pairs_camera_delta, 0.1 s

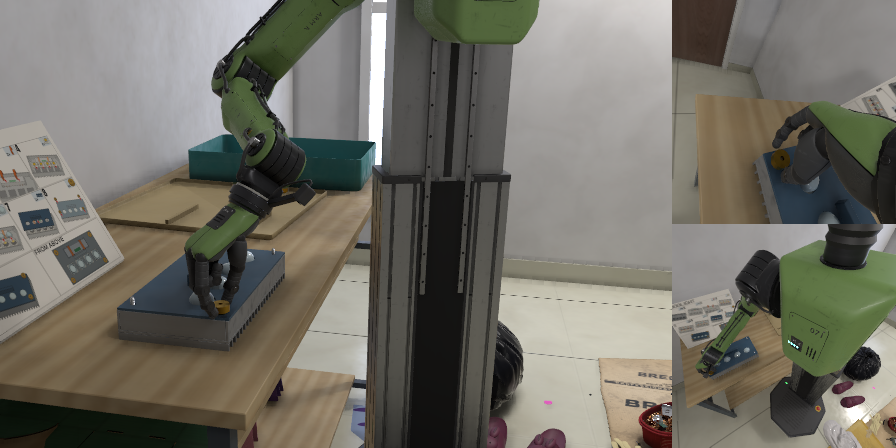R -165 112 1000, -1 96 28, -81 16 -56, 10, tips 0 29 124, 29 65 125, 6 45 69, -10 42 62. Base. Camera 461, 2 -96 -28

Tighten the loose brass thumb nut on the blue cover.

position x=+0 y=+0 z=+0 rotation rx=+0.0 ry=+0.0 rz=+0.1 grip=-3 thumb thumb_x=-2 thumb_y=+2 thumb_z=+0 index index_x=+3 index_y=-3 index_z=+0 middle middle_x=+0 middle_y=+0 middle_z=-1 ring ring_x=+0 ring_y=+0 ring_z=+0 | base forward=+0 left=+0 turn_left=+0.0
